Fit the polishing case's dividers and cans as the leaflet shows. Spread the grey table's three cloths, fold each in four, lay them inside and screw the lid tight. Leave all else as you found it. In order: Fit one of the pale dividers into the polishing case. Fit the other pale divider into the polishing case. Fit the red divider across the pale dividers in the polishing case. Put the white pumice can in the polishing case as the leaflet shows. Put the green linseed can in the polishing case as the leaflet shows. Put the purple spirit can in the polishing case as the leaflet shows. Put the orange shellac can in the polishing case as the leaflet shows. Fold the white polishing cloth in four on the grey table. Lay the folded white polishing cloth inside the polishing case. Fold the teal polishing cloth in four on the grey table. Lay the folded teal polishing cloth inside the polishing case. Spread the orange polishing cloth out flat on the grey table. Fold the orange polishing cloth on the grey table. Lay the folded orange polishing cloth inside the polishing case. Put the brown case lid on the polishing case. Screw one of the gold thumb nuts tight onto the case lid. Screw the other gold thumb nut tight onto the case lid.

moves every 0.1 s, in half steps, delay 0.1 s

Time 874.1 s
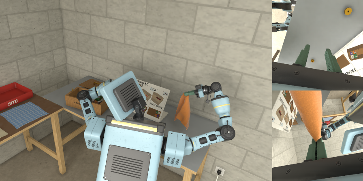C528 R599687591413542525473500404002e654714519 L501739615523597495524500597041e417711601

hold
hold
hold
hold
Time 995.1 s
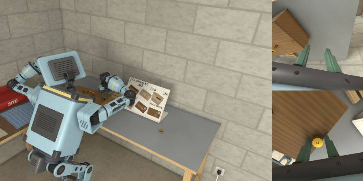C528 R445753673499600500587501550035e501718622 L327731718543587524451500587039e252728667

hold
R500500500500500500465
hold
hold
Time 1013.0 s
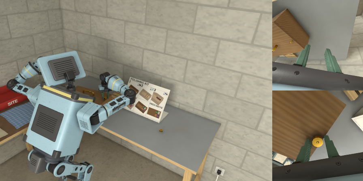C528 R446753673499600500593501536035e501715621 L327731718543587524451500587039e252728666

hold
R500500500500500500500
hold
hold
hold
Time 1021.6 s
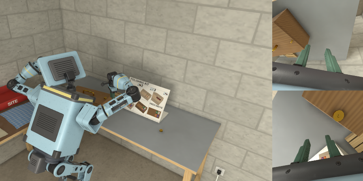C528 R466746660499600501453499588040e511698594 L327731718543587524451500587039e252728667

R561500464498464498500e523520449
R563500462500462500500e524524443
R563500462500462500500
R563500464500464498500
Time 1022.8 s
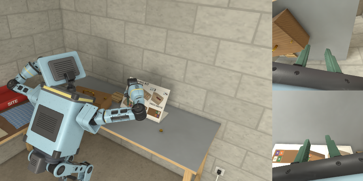C528 R509747635499600501402499520040e519714560 L327731718543587524451500587039e253728667

R575522458500462498500
R577528458500462498500
R577528458500462500500
R577530456500462500500
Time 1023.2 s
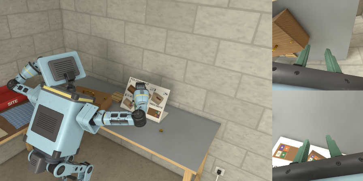C528 R524752627499600501400499494043e519720551 L327731718543587524451500587039e253728667

R577530456500462498500
R577530456500464498500
R577530458500464498500
R579532458500462498500
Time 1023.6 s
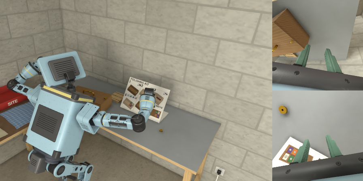C528 R542758617499600501406499467043e518724545 L327731718543587524451500587039e253728667

R579532458500462500500
R577530458500462500500
R571526460500466498500e500498498
R561524466500470498500e500496502 Le502504500
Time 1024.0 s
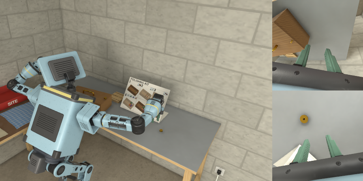C528 R559765607498600501419499442043e517725544 L327731718543587524451500587039e252728667

R547518475500476498500
R532512483500484498500
R516504492500492498500
hold
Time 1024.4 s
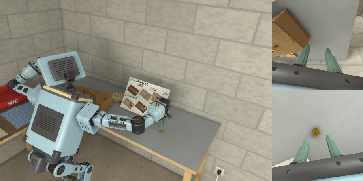C528 R568769602499600501429500430043e517725544 L327731718543587524451500587039e253729667

hold
R500506502500496500500
R500514502500490500497
R500526502500486500500
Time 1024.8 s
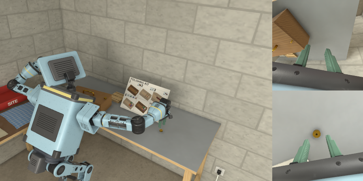C528 R568770602499600501431500428043e517725545 L327731718543587524451500587039e253729667

R500534502500482500500
R500536502500480500500
R502538504502482498500
R500534502502490498500
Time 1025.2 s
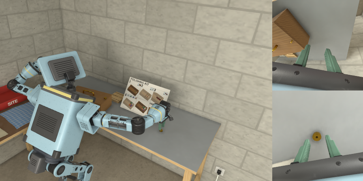C528 R568777603499600501441500419040e517727544 L327731718543587524451500587039e253729667

R500526500500496500497
R500518500
R500512500
R500506500
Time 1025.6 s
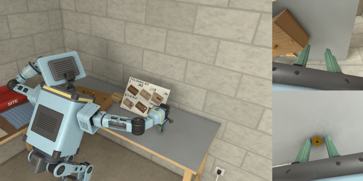C528 R568782603500600501444500417037e517727544 L327731718543587524451500587039e253729667

R500502500
hold
hold
R500502502
R500502502500500500463
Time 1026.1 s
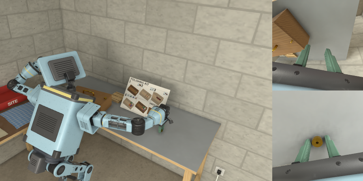C528 R568783603500600501444501417037e517727544 L327731718543587524451500587039e253729667

hold
hold
hold
hold
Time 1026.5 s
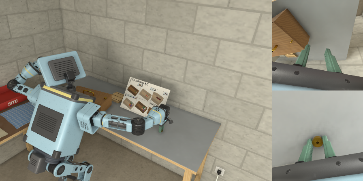C528 R568783603500600501444501417026e518728544 L327731718543587524451500587039e253729667

hold
R500494500
R498486500500498500500
R498476500
R496468500500496500500
R494458500500494500500
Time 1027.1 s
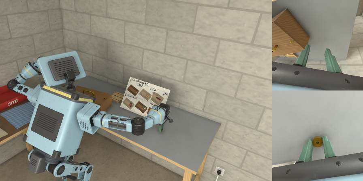C528 R568779603500600501445501417026e517727544 L327731718543587524451500587039e253729667

R492450500500494500500
R482444504500490500500
R470440507500486500500
R458442513500482500500
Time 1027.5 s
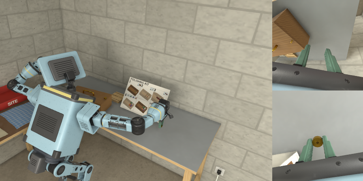C528 R565768604500600501451501413026e517725543 L327731718543587524451500587039e253729667

R446444517500478500500
R433446520500472500500
R425448524500470500500
R417450528500468502500
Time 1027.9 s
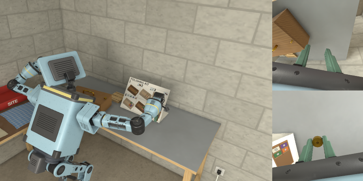C528 R552756608500600501468501405026e517724542 L327731718543587524451500587039e253729667

R413450530500466502500e500482510
R413452530500466500500e500478510
R413454532500466500500
R413460536500466502500
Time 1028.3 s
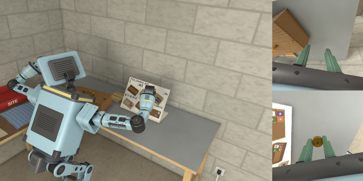C528 R533745614500600501493501400026e517720544 L327731718543587524451500587039e253729667

R413466540500466502500
R413474546500466500500
R415480550500466500500
R413486554500464500500e503464554
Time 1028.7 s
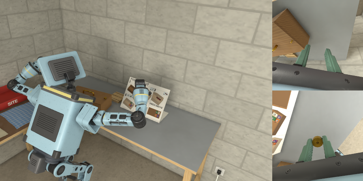C528 R514738623500600501519501402026e518715554 L327731718543587524451500587039e253729667

R412492556500462502500
R414492558500464502500
R414494558500464500500
R414494558500464500500e490466576
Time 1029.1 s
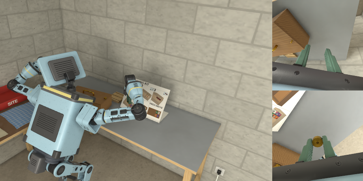C528 R495736635500600501545501411026e518707568 L327731718543587524451500587039e253729667

R414494558500464500500e486466576
R414494558502464500500e480468579
R414496558502464500500e476474581
R418496556500462500500e472478581
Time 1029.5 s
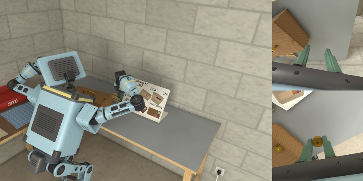C528 R475735648500600501568501427026e514700586 L327731718543587524451500587039e253729667

R422496556500462500500e468480579
R424496556500464500500e464484579
R429498554500464500500e460486575
R431500554502464500500e460492569
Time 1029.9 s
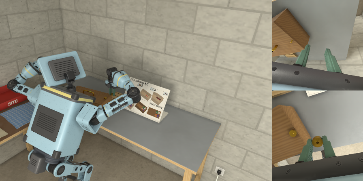C528 R458734660500600500586500449026e506696604 L327731718543587524451500587039e253729667

R433502552502464500500e456494567
R437502552500462500500e454498565
R437502552500462500500e450500563
R437502552500464500500e446498559
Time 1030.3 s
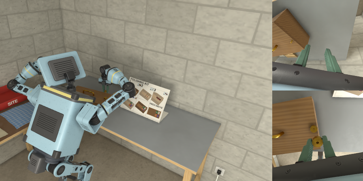C528 R444734672500600500597500476026e495696619 L327731718543587524451500587039e253729667

R437502552500464500500
R437502552502464500500
R439502550502464500500
R441502548500464500500e439504544
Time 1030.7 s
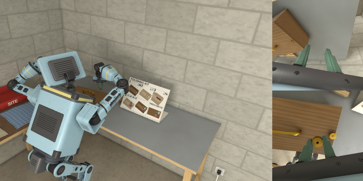C528 R429735683500600500600500504026e482697631 L327731718543587524451500587039e253729667

R443502544500466500500e439502538
R451502539502472500500e445502533
R461500533502478500500e455502523
R471500525500484500500
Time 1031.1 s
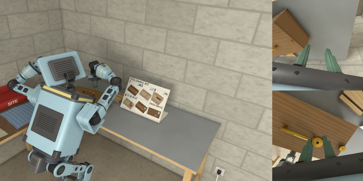C528 R418735693500600500596500527026e470697639 L327731718543587524451500587039e253729667

R480500517500488500500
R488500510
R496500504500498500500
hold
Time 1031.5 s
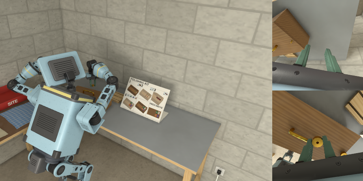C528 R414735696499600500594500534026e466698641 L327731718543587524451500587039e253729667

hold
B500500501
B500500509
B501501523
B501502538
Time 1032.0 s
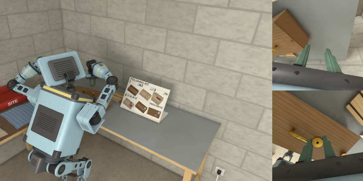C528 R412735697499600500593501536026e464698644 L324731717543587525450500586039e250729663

B501502551
B501502561
B501503568
B501503568
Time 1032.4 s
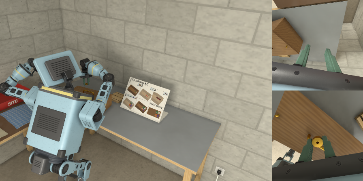C528 R392735703500600500586500551026e451698660 L302731708538587532436500577039e237729641

B501503566
B501502558
B501502548
B501501534
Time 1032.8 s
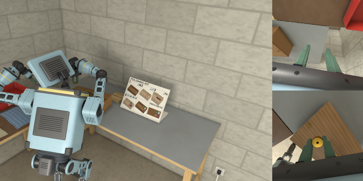C528 R367735705500600500575500567026e434698673 L278731693531587539422500563039e228729616

B501501518
hold
hold
hold
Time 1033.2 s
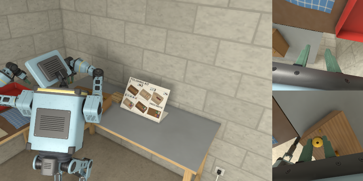C528 R361735705500600500571500570026e431698676 L273731689529587540420500559039e227729612

hold
hold
hold
R500506500
R502512502
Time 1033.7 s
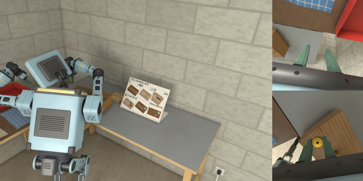C528 R361736705499600500571500570026e432698676 L273731689529587540420500559039e227729612

R504520504
R504526504
R504530504500498500500
R504532504
